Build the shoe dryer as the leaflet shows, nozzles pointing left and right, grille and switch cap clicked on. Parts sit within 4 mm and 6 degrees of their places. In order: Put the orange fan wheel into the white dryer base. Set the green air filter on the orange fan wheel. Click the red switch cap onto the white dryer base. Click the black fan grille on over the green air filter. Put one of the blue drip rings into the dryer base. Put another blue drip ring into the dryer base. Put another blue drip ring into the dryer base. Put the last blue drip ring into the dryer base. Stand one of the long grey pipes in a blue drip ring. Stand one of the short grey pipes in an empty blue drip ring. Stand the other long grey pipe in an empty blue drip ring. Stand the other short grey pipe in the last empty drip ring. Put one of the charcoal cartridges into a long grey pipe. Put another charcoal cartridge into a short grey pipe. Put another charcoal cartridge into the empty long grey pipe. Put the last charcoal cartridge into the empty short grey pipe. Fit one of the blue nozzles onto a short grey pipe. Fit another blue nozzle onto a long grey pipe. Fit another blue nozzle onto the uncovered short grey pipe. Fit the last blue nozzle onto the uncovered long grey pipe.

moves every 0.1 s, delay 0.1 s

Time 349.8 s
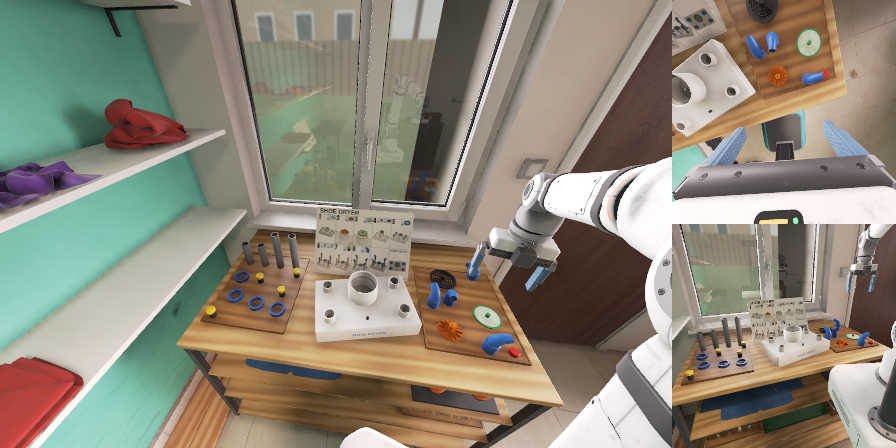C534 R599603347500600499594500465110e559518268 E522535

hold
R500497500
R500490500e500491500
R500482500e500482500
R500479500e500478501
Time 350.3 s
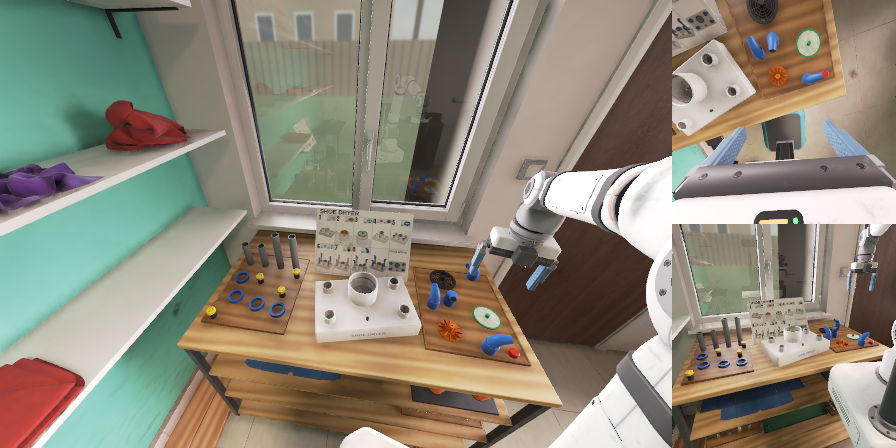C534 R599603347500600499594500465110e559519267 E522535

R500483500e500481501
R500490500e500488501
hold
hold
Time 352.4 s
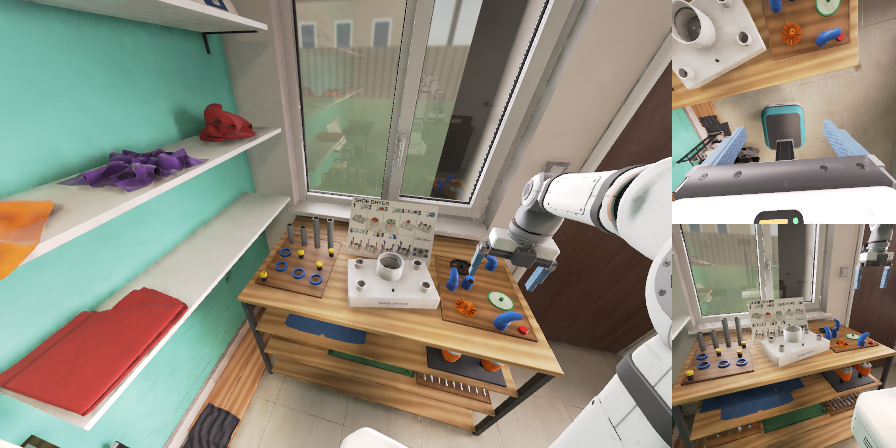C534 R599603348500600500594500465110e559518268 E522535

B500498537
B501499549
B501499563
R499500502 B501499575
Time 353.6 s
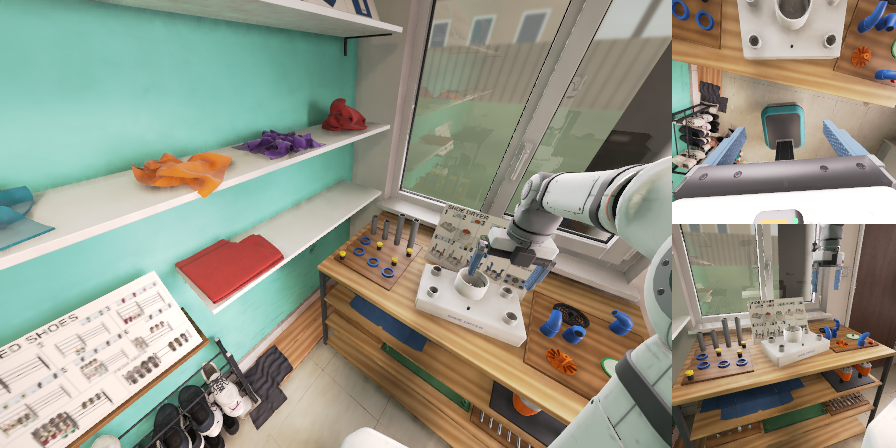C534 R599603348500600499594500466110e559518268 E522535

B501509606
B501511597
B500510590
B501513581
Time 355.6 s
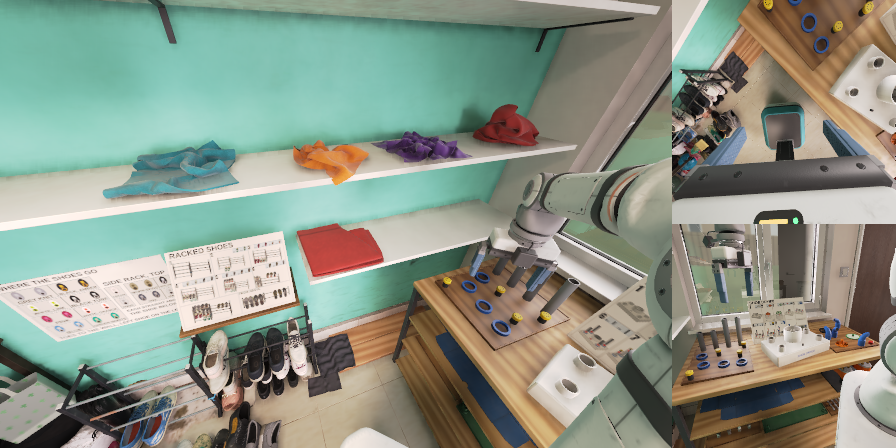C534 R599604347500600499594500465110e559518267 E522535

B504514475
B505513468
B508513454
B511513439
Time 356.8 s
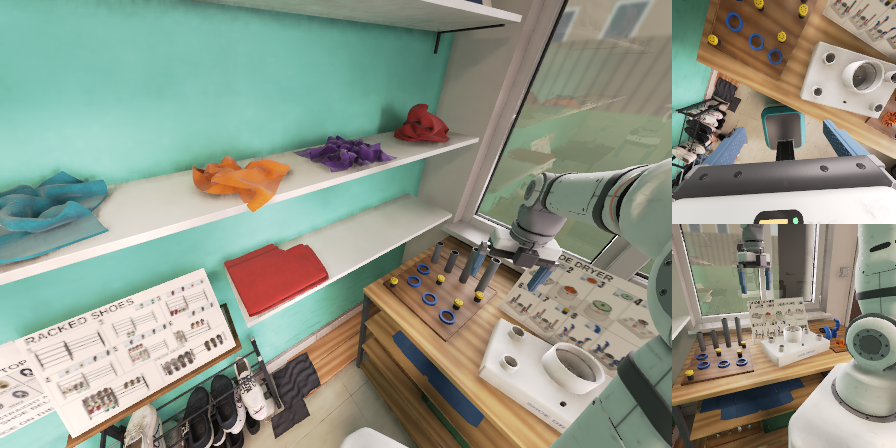C534 R600603347500600500593500464110e559518268 E522535

R500500499 B521500366
B521497377
B519495389
B516495402
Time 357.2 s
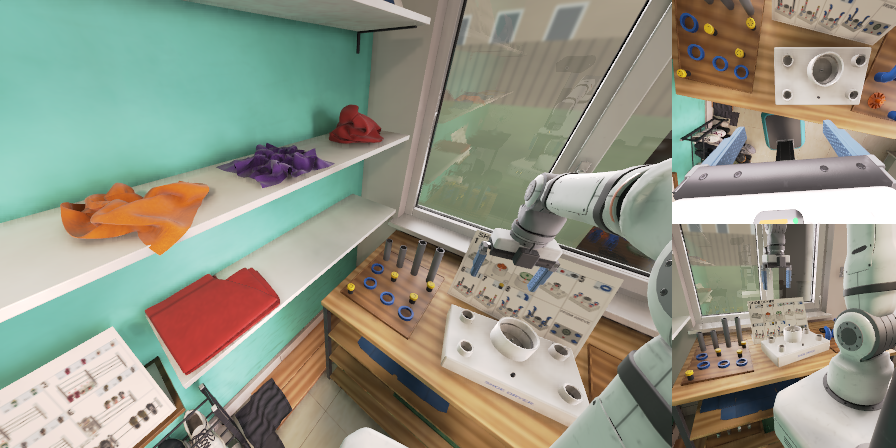C534 R600603347500600500593500464110e559518267 E522535

B514492419
R500500500 B512490441
B507491459
R496499499500499500500 B504490476
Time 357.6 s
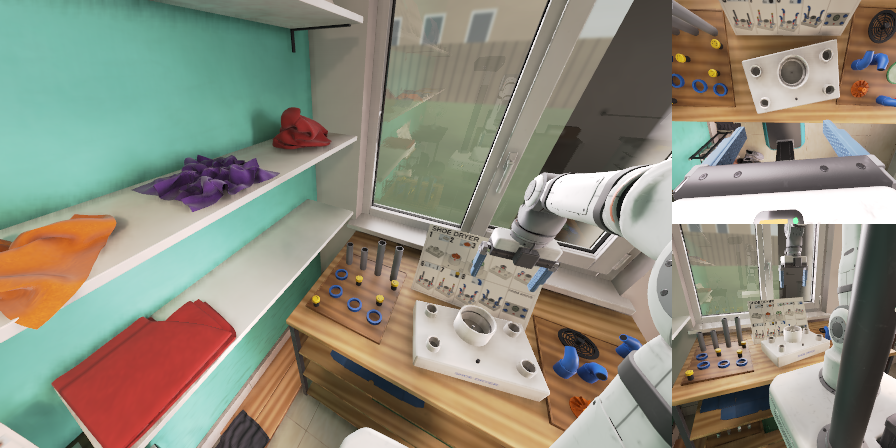C534 R600604347500600499593500464110e558518267 E522535

R497499499
R500500501
hold
hold
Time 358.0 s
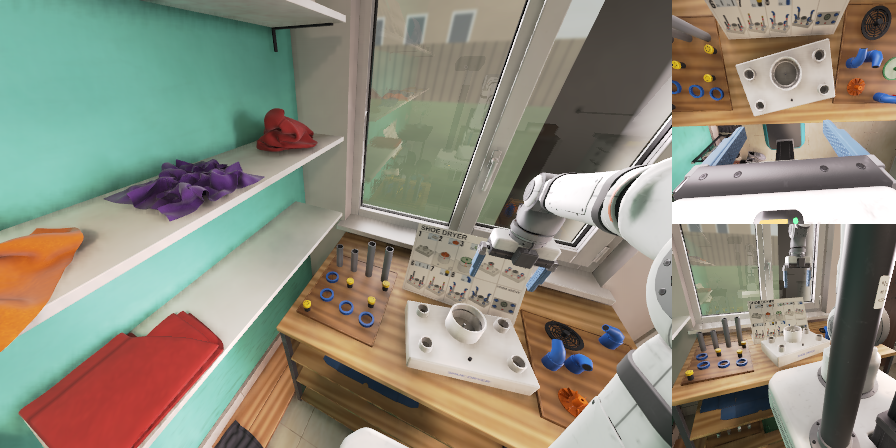C534 R599604347500600499594500465110e559518267 E522535

hold
hold
hold
B500500500 E496502
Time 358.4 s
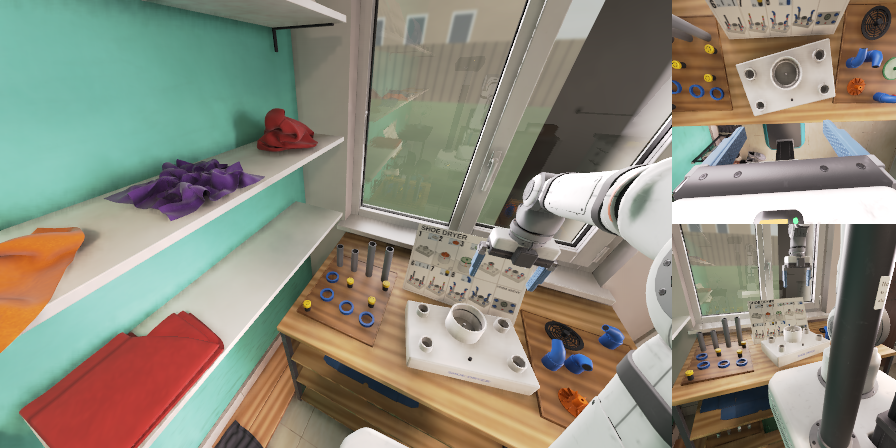C534 R599603347500600499594500465110e559518267 E522535

E476510
E445523
E413536
E394543
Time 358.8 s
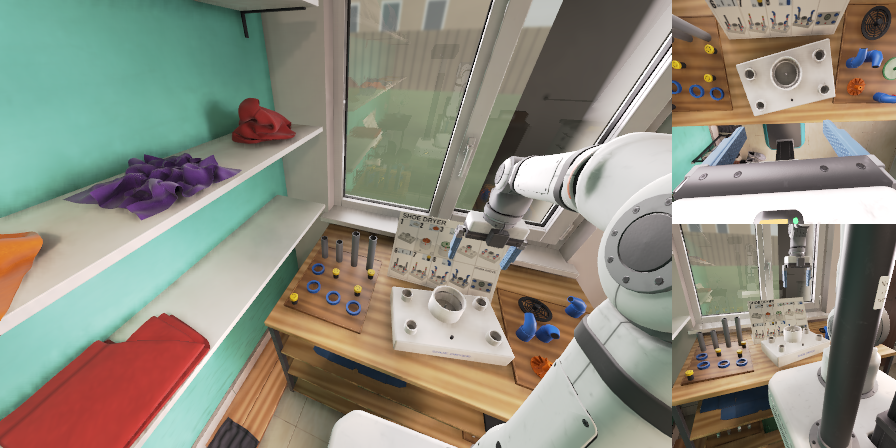C536 R589603355500600499596500473110e556517272 E517537

E395543
E417534
hold
hold
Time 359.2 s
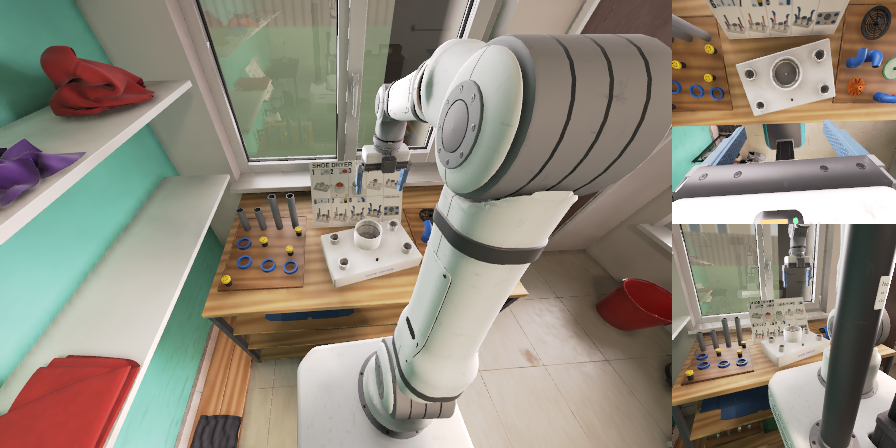C547 R525599383500600499598500518110e532514294 E491548

hold
hold
hold
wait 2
R507506501500500500489
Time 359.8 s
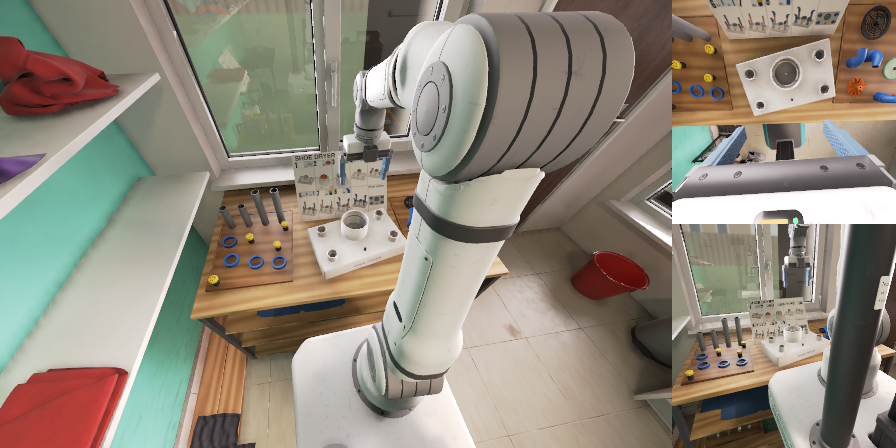C548 R518599385500600499597500523110e529513296 E488549

R515514502500500500478
R526526505500501500500
R535534506500502500478
R542541507500502500500
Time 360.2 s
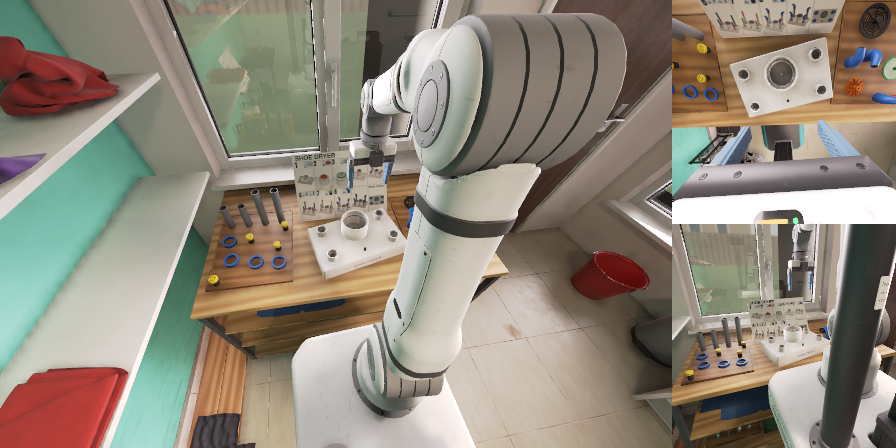C548 R524605386500600499597500522090e530514299 E488549

R545544507500503500485
R546545508501503499500
R546545508501504499487
R546546507500504499500
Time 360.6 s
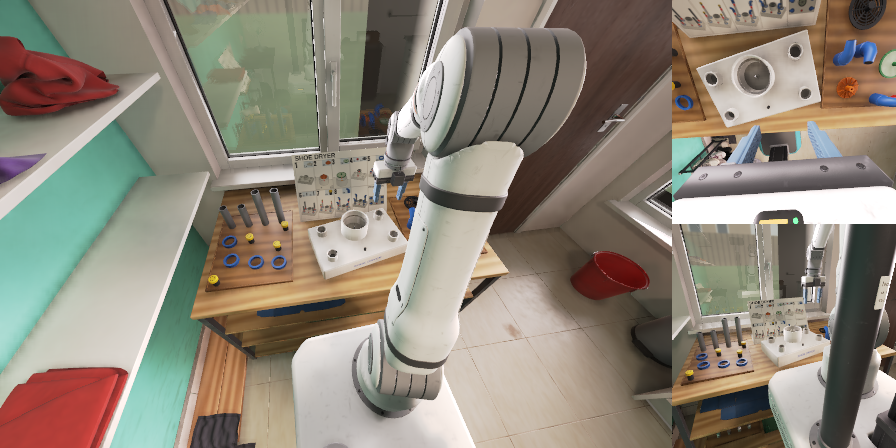C548 R542623389500600499598501519066e535517309 E488549

R547546507500504499487
R547545508501504499500
R546545508501504500487
R546546508500504500500
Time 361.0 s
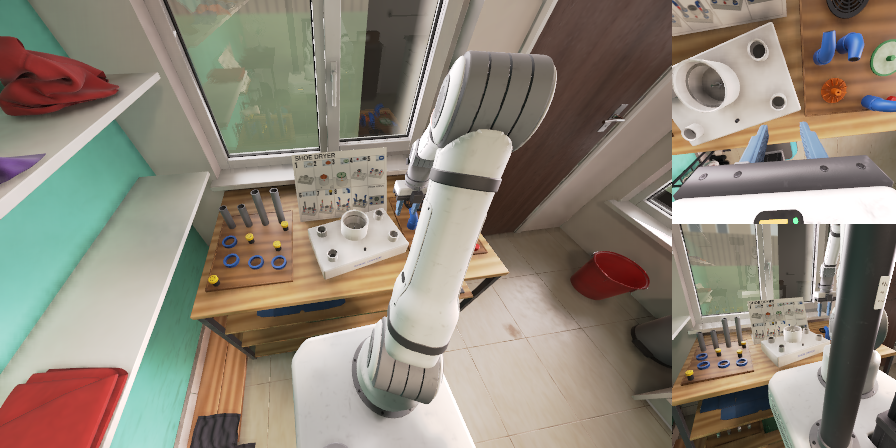C548 R562643393500600499599500513045e544524323 E488549

R547546509500504499500
R547546509501503499500
R545544508501503499500
R541540507501503499500
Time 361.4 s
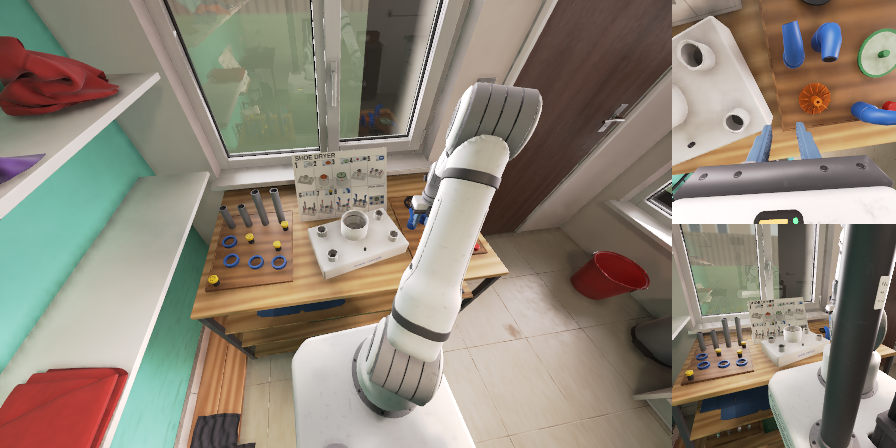C548 R579660396500600499600501508034e557536337 E488549

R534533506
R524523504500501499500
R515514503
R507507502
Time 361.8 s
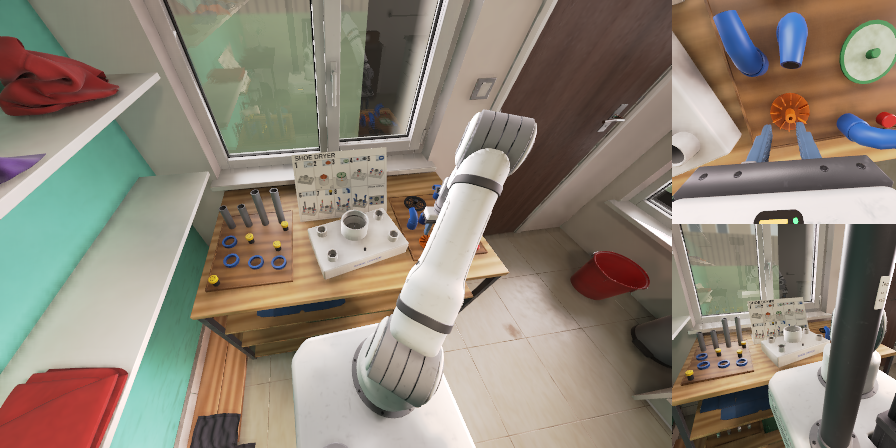C548 R594676399500600500600500504034e567548344 E488549

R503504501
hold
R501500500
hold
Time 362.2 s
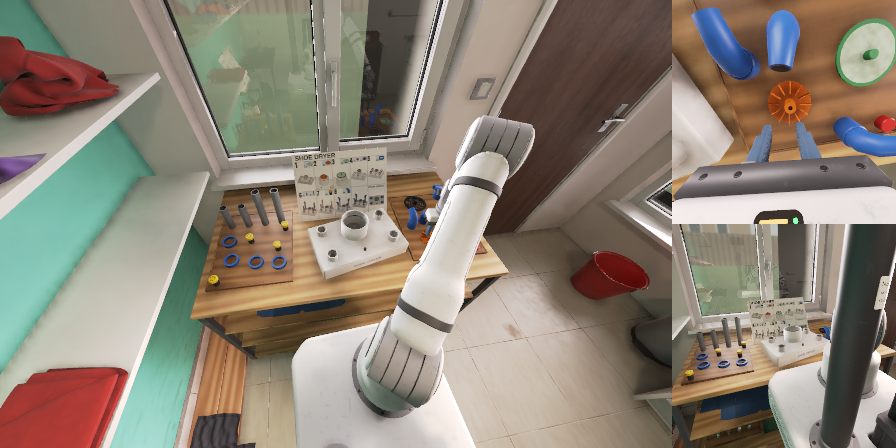C548 R597679400500600500600500504034e568550346 E488549

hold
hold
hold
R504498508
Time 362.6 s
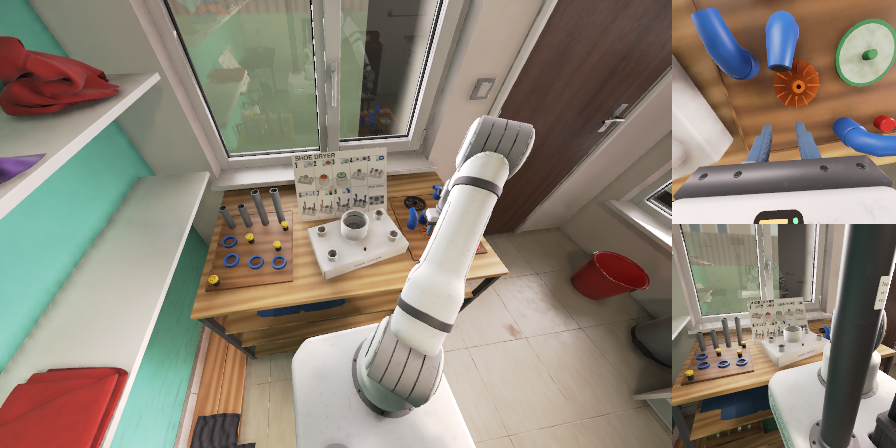C548 R598679400500600500600500504034e568550346 E488549

R508497517
R510500523
R510507523
R507516515
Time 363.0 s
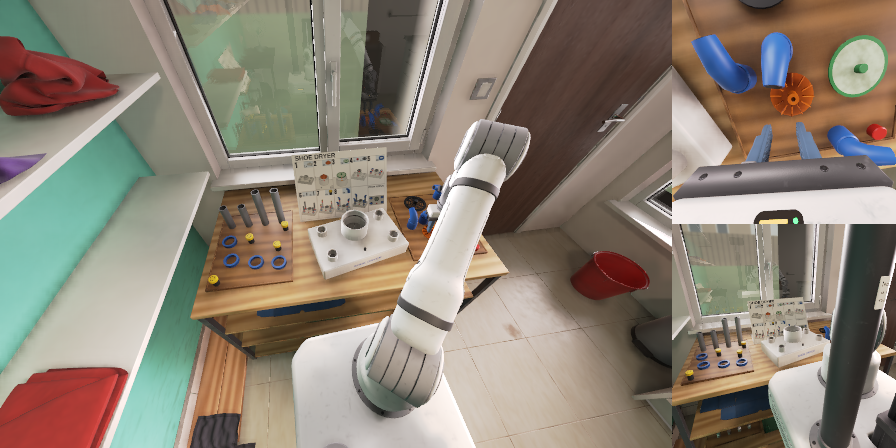C548 R600679406500600499600500504034e569554348 E488549

R503524506501500500500
R501520501
R501512499
R500504500
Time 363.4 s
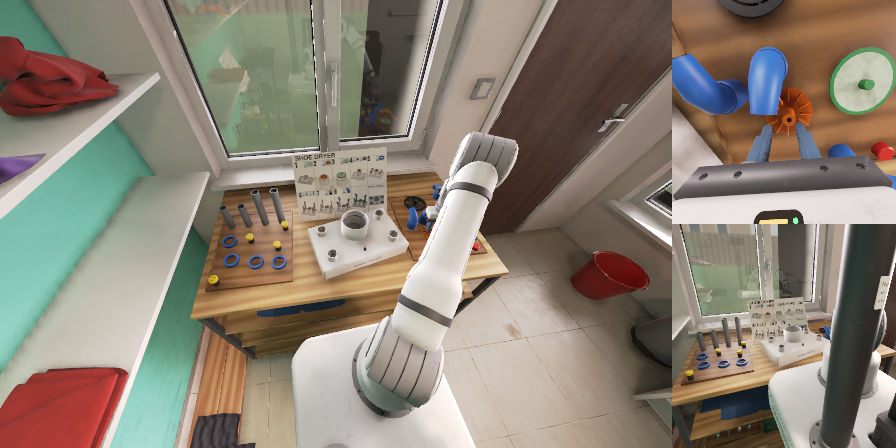C548 R602687410500600500600500504034e571561352 E488549

hold
R500500500
R500500499500500500474
hold
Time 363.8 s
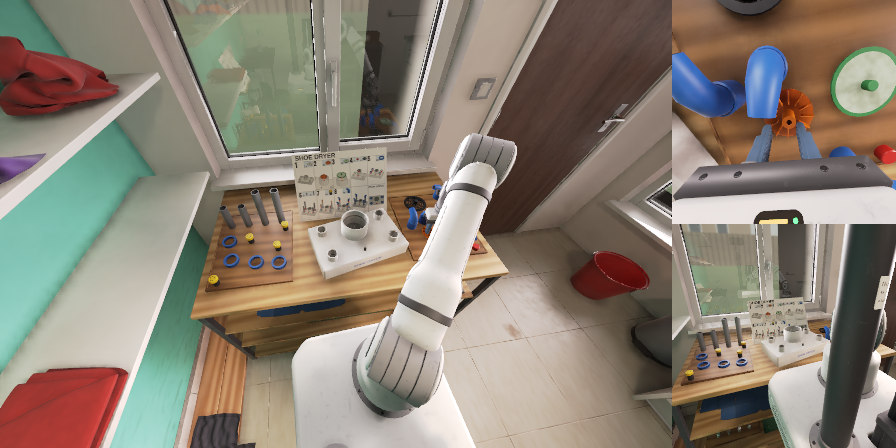C548 R602688410500600500600500504034e572562353 E488549

R500500500
hold
hold
hold
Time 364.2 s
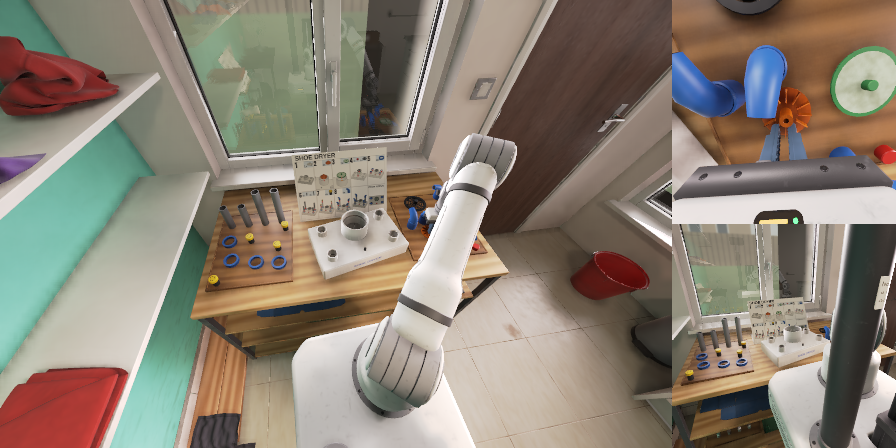C548 R602688410500600500600500504006e572562353 E488549

hold
hold
R500500500500500500528
hold
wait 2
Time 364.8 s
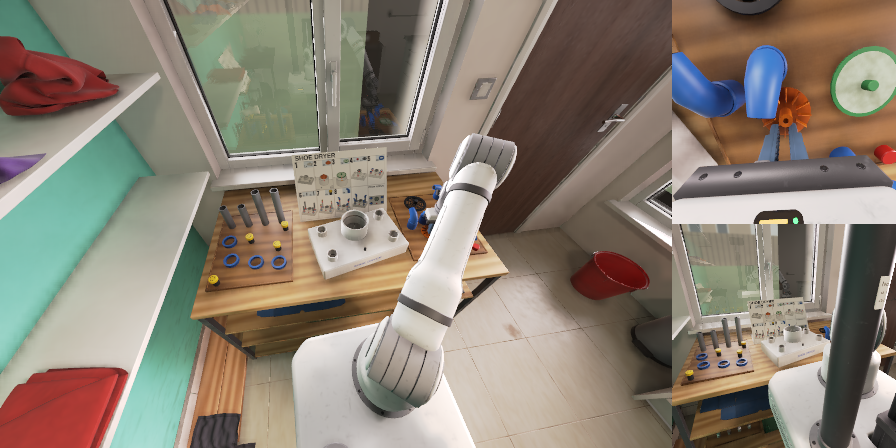C548 R602688410500600500600500504017e572562353 E488549

hold
hold
R500494500
R500486500
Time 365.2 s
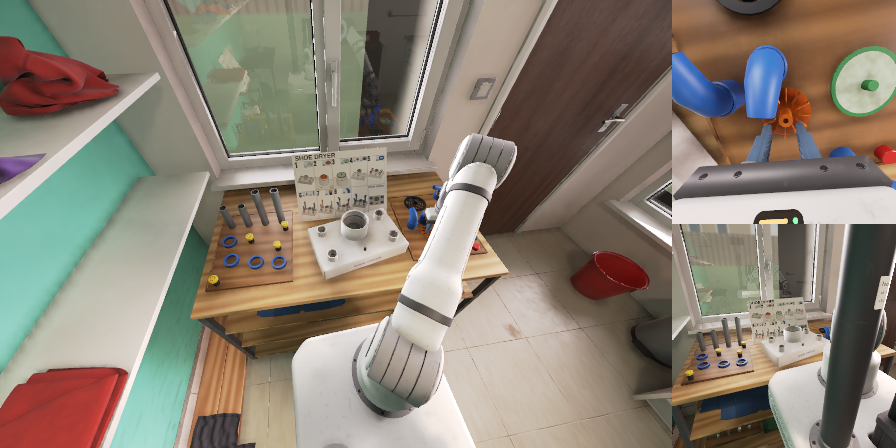C548 R602688410500600500600500504034e572562353 E488549

R500481499
R500482500
R500488500
R500493500
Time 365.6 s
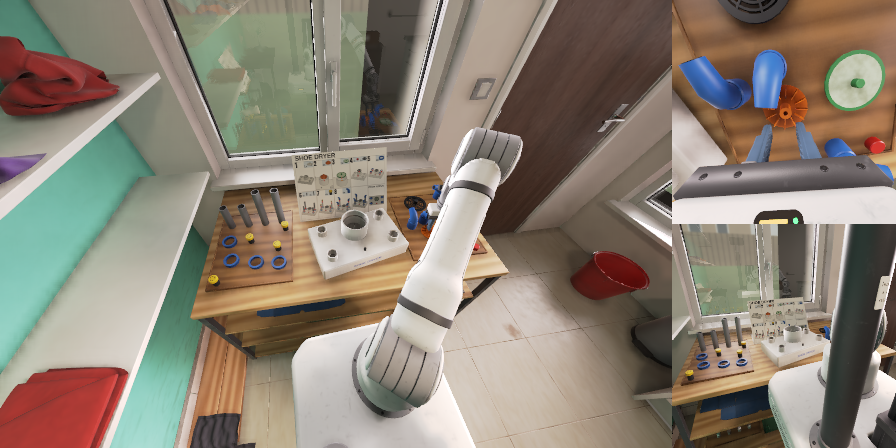C548 R602682410500600500600500504034e571558351 E488549

R500496500
hold
hold
hold
R500493500500497500500
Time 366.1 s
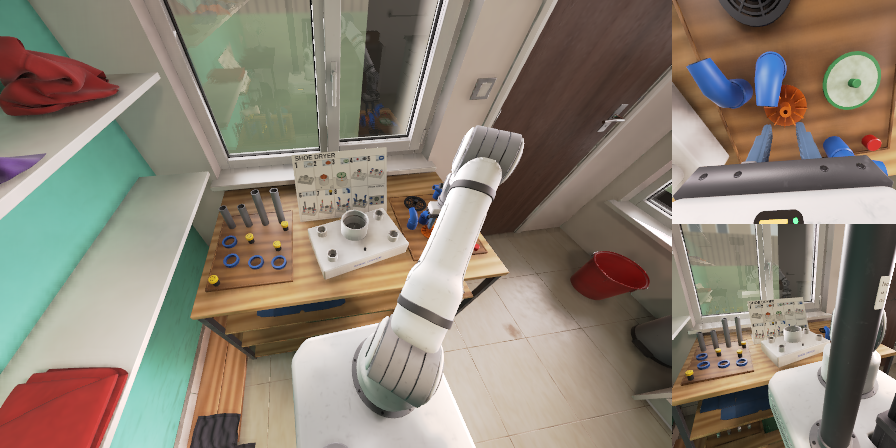C548 R602680410500600500600500504034e570557350 E488549

R500485500500493500500
R500482502500488500500
R501484504500484500500
R502495507500483500500
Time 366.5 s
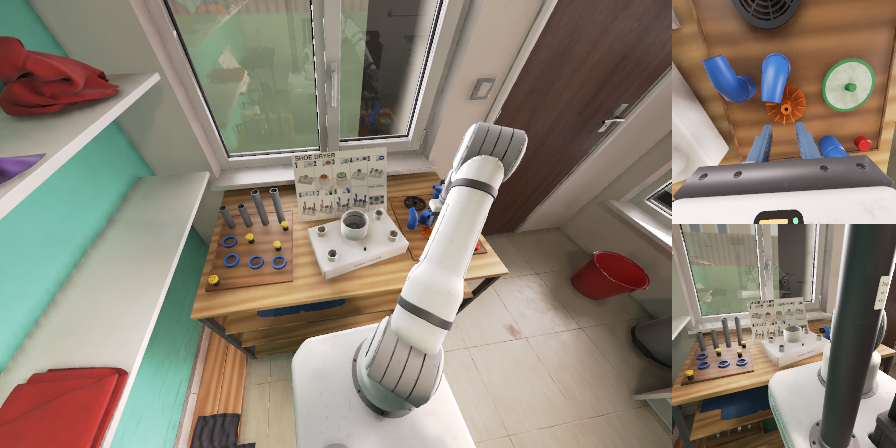C548 R602676410500600500599500511034e569554348 E488549

R502506508500482500500
R502518509499479500500
R502523508500478500500
R501527505500484500500
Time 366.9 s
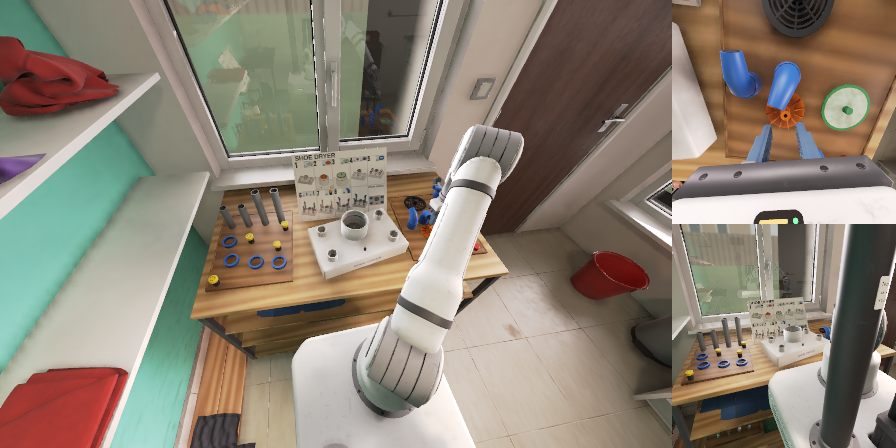C548 R603676414500600500591500541034e570557350 E488549

R500526501500493500500
R500520500500498500500
R500512500501499500474
hold
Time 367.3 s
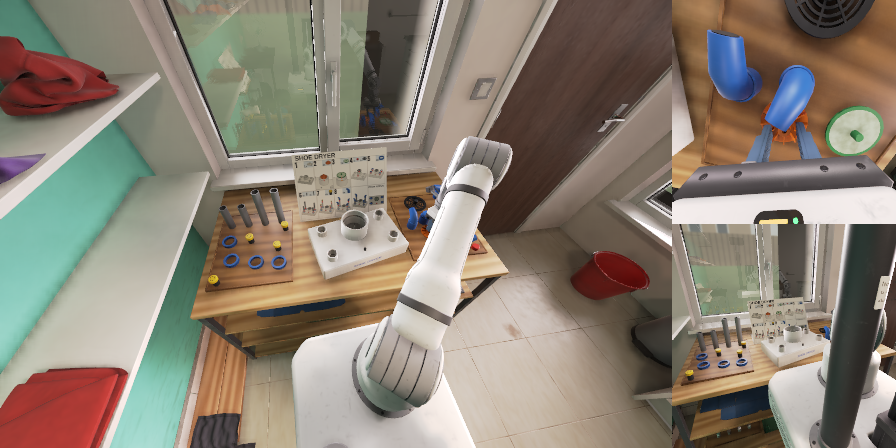C548 R603686415500600499584501554034e572564354 E488549

hold
R500500500
hold
hold
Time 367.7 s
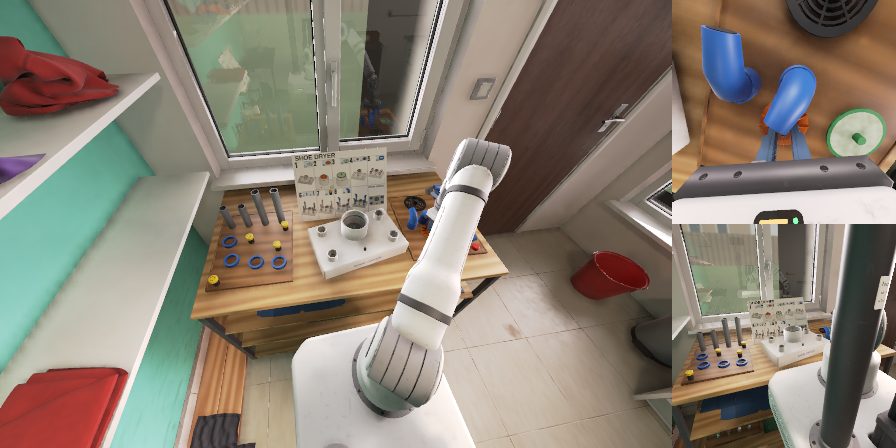C548 R603688415500600500584500554017e572565354 E488549

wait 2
R500493500
R499485499
R494477492500501500500
R487473484
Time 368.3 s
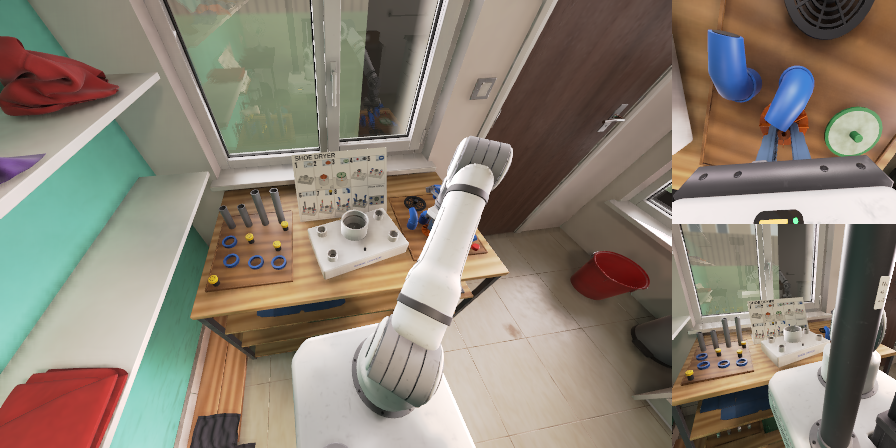C548 R603685415500600500584500554017e571563353 E488549

R477470473500501500500
R470469464499502500500
R466471464499502500500
R465474469499503500500
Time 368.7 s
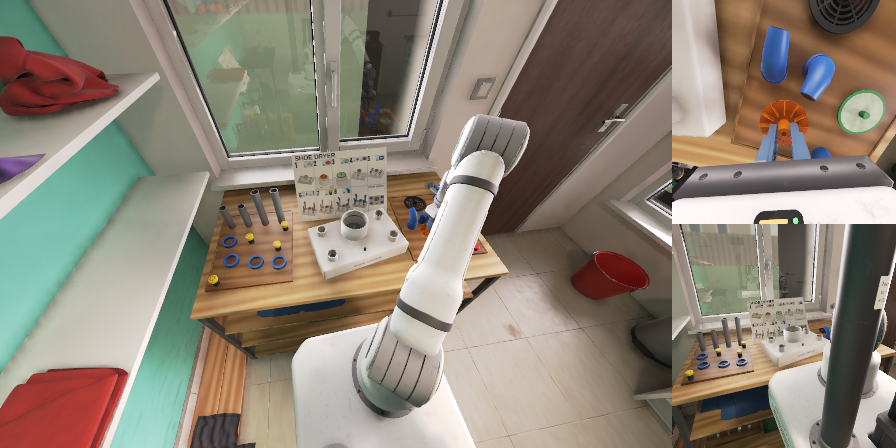C548 R594673404500600500585500553017e565548345 E488549

R462476476499503501500
R456475483500503501500
R451474490500503501500
R447473497499504500500
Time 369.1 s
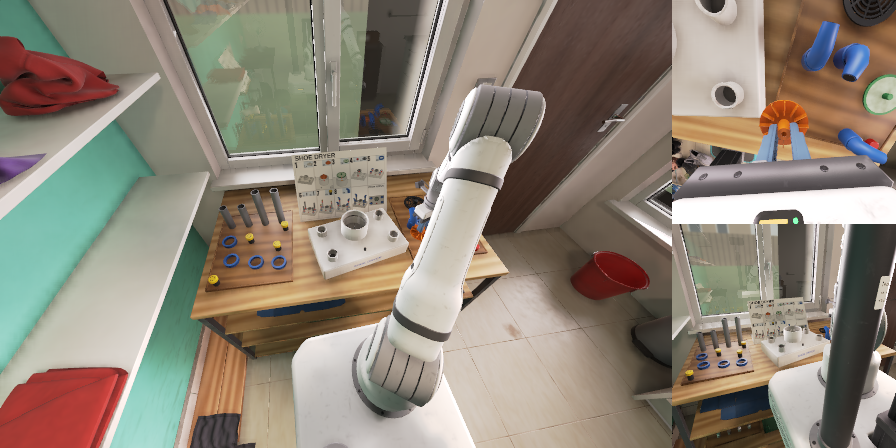C548 R578662393500600500587500549017e555534335 E488549

R445474504499504500500
R444475509500504501500
R444476512500504501500
R444478515500503501500
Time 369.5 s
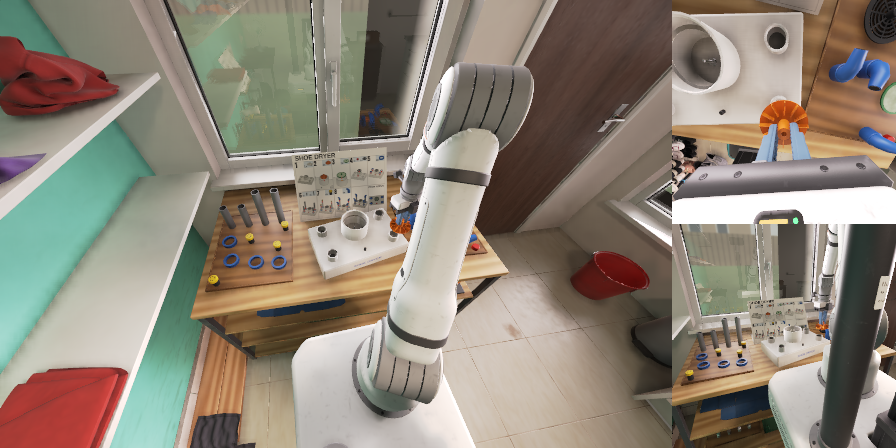C548 R556651393501600500590499544017e542527328 E488549

R444481516500503501500
R445485516500503501500
R450493514500503501500
R457502513
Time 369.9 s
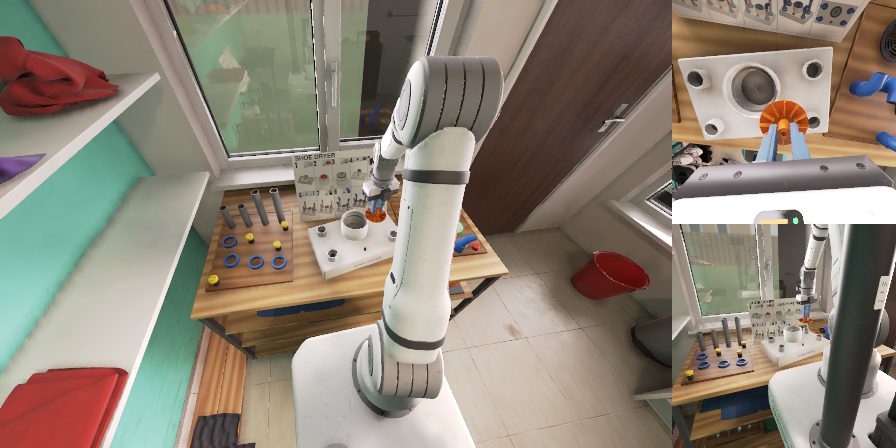C548 R532643399500600500592500540017e531525326 E488549

R469513510500502501500
R479522506
R489528504
R496530502
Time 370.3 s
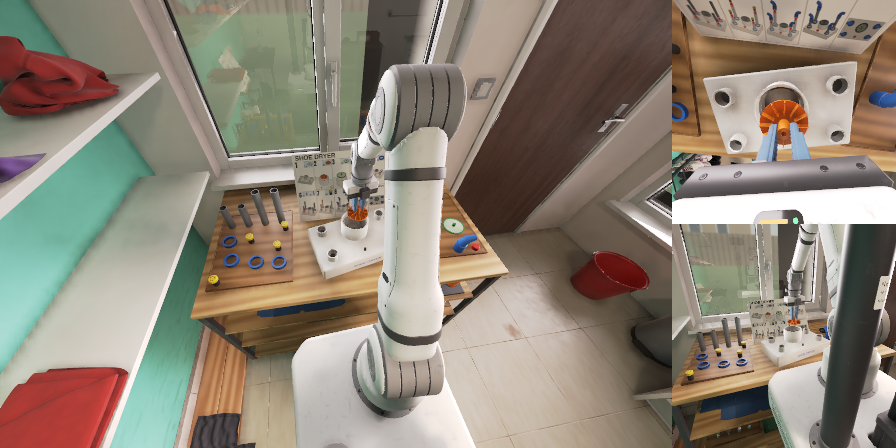C548 R518646402500600500593500537017e525529331 E488549

R500525500
R501517499
R501510499
R500506500
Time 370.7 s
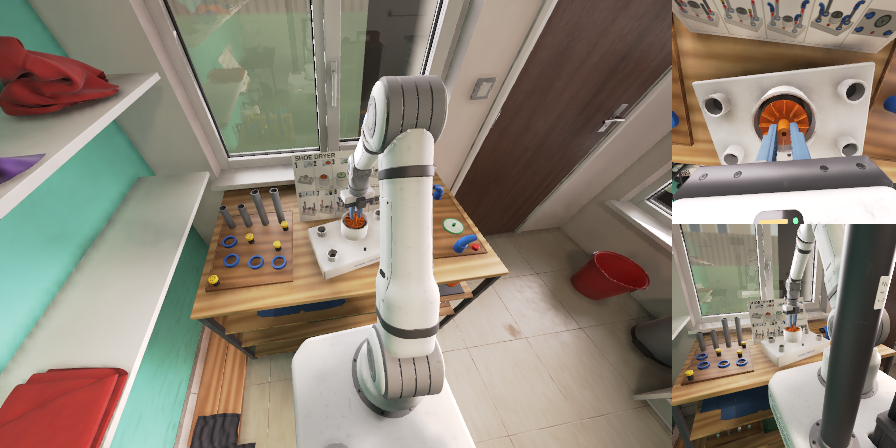C548 R516658403499600500593501537017e524533337 E488549

R500503500
R500502500
hold
hold
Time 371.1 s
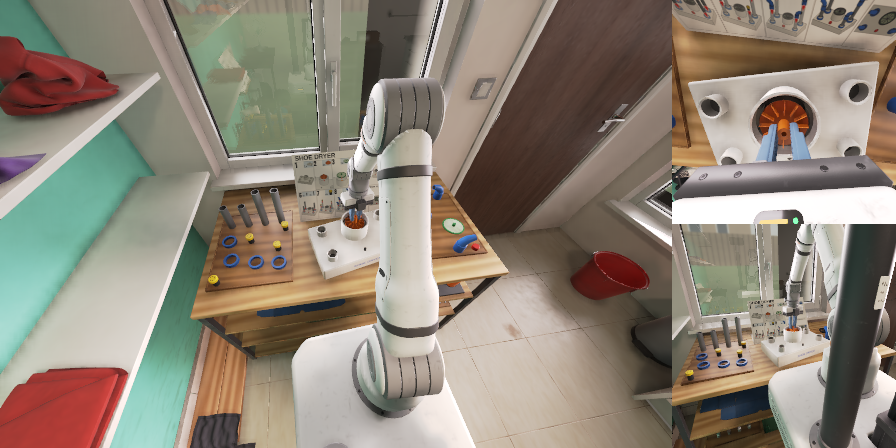C548 R516660403500600500593500537017e524534338 E488549

hold
R500501499
R500503500
R500505500
R501505500
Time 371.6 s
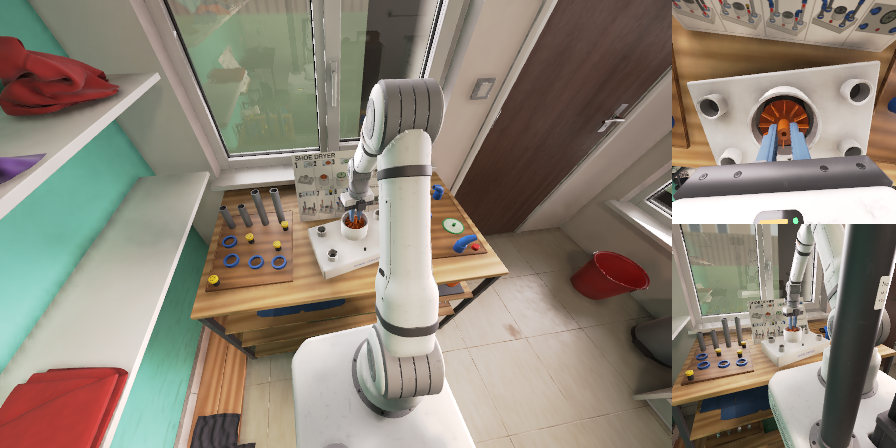C548 R516661403500600500593501537017e524534339 E488549

R501505499
R500505500
R500506500
R500506500
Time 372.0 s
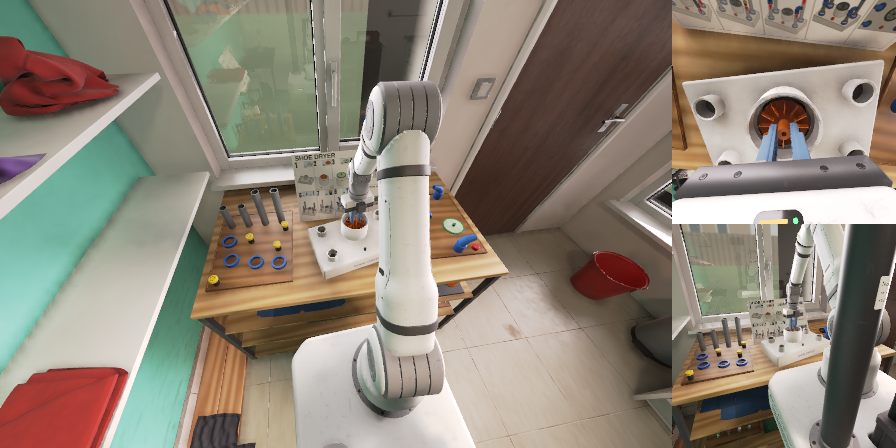C548 R517664403499600500593501537017e524535340 E488549

R501506499
R500505500
R500505500
R500505500
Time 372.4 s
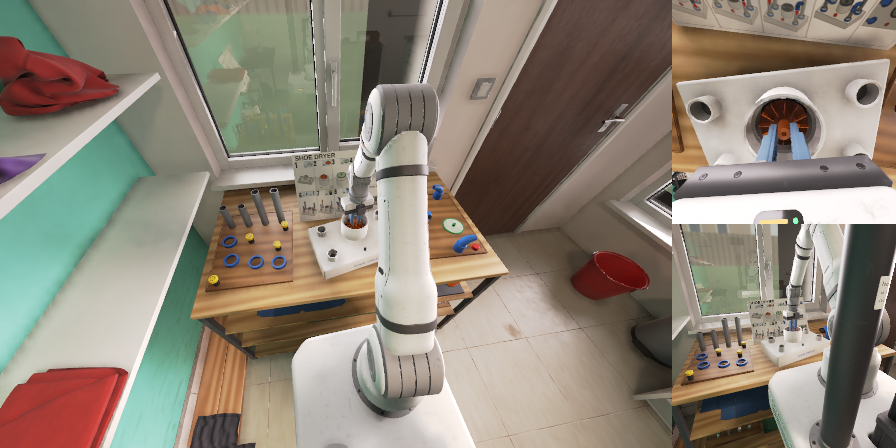C548 R517666402500600500593501537017e524537342 E488549

R500505500
R500505500
R500506500
R500506499
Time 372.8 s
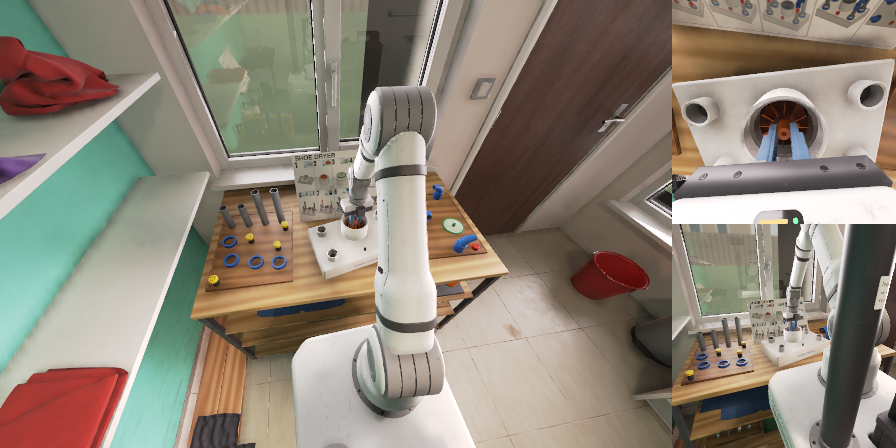C548 R517668403499600500593501537017e524538343 E488549

R500505500
R500505500
R500505500
R500504500
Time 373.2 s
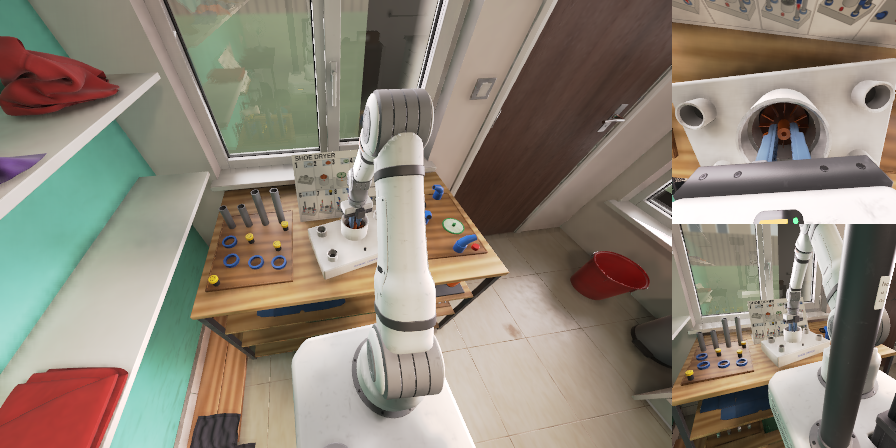C548 R517671403499600500593501537017e524539344 E488549

hold
R500501500
hold
hold
R500501499500500500513
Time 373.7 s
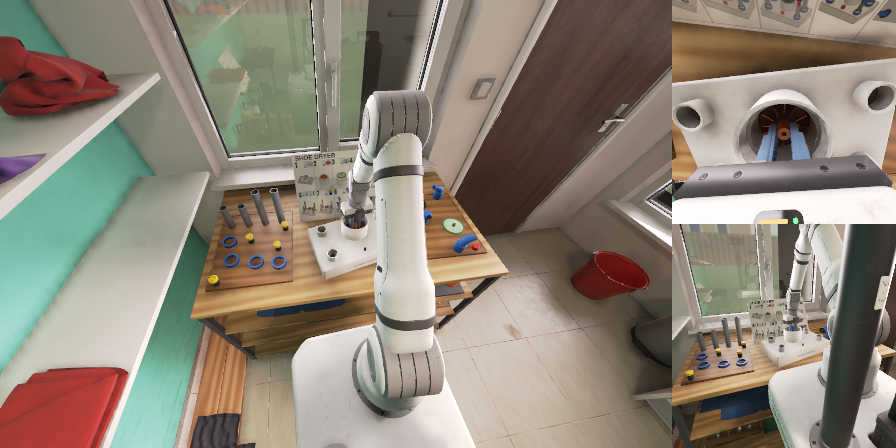C548 R517672403500600500593500537017e523540345 E488549

hold
hold
hold
R500495500
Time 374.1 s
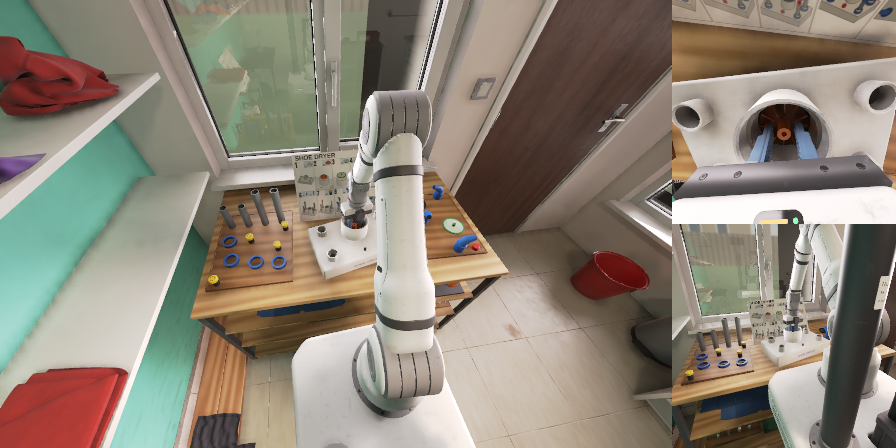C548 R517672402500600500593500537030e523540345 E488549

R500488500
R501478500
R501469500
R507468500
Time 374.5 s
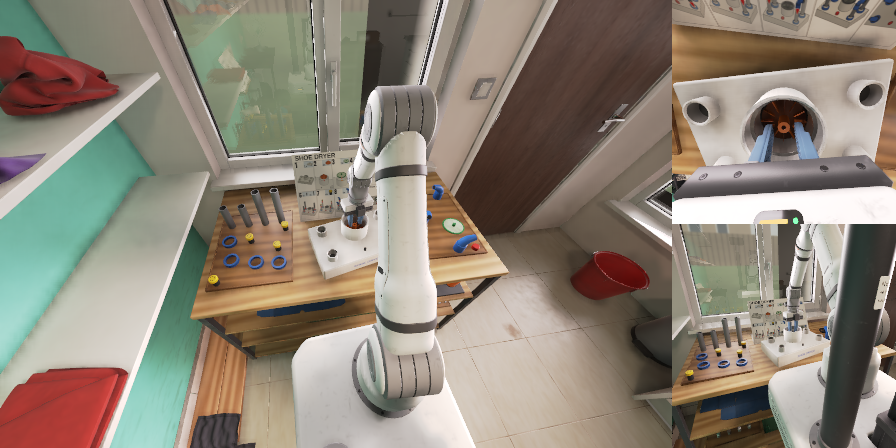C548 R517666402500600500593500537030e524537342 E488549

R519476500
R536488500500501500500
R552497500500502500500
R561502500500503499500
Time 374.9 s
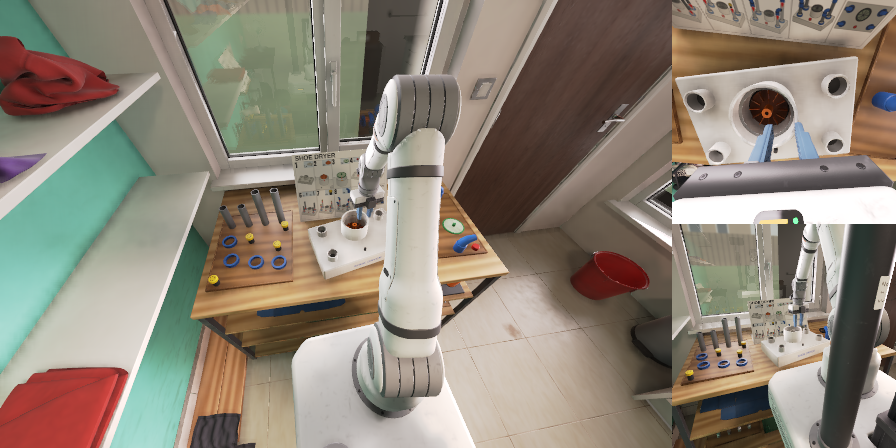C548 R528657403499600500593501536030e528532337 E488549

R565506501500503499500
R566510501500503499500
R567512501500503500500
R567513502500503500500
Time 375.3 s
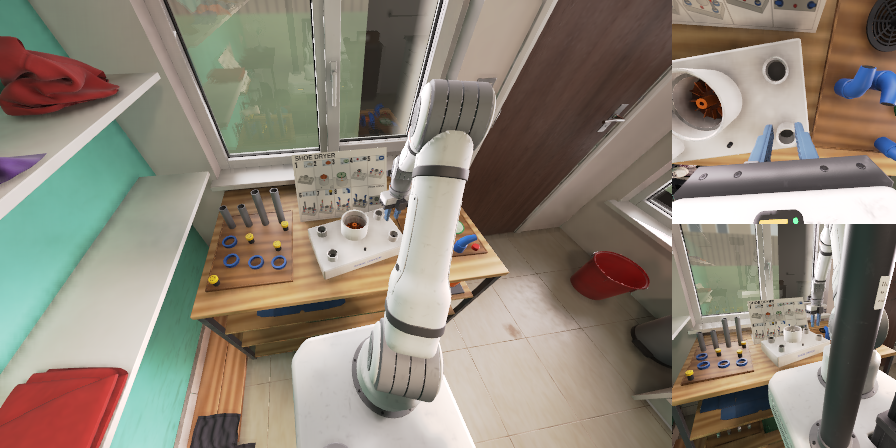C548 R555661404500600500595500532030e541534339 E488549

R567513502500503499500
R566514504500504499500
R566515506500504499500
R566516510500504499500
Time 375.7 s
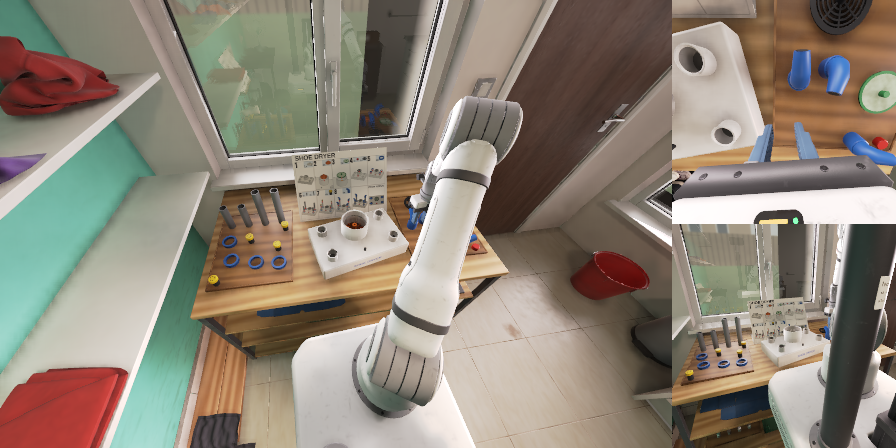C548 R584666406499600500596501527030e557541343 E488549

R565517513500503499500
R562519517500503499500
R559521522500503499500
R554521525501503499500
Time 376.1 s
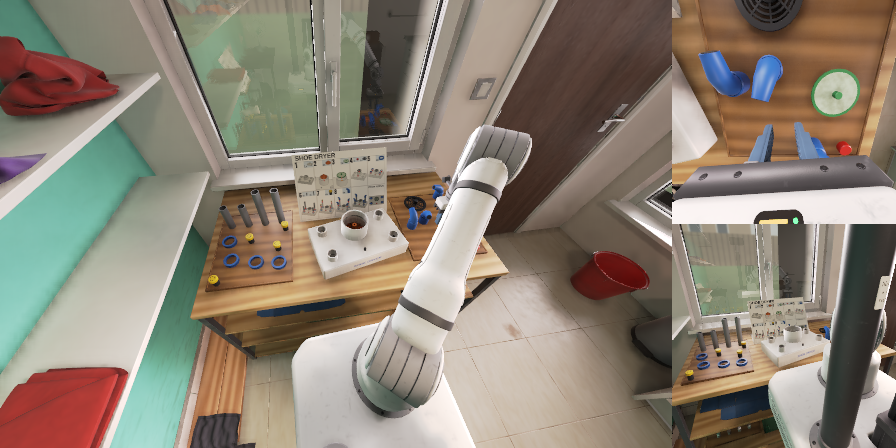C548 R610674413500600499597500522030e572555348 E488549

R547519525
R536515521501502500500
R524511515
R514507509
